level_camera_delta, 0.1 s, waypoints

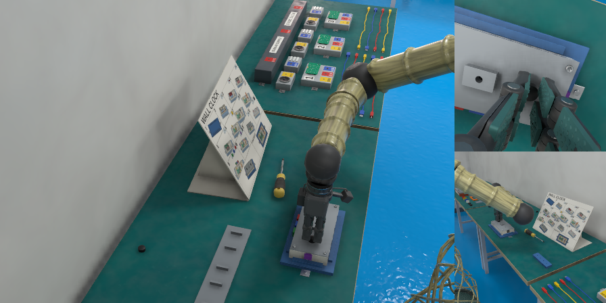R 228 1030 1078, -1 100 0, -29 0 -96, 13. Base. Camera 1105, 0 58 81, 100 0 0

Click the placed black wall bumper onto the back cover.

R500508500501500499500 B500500500
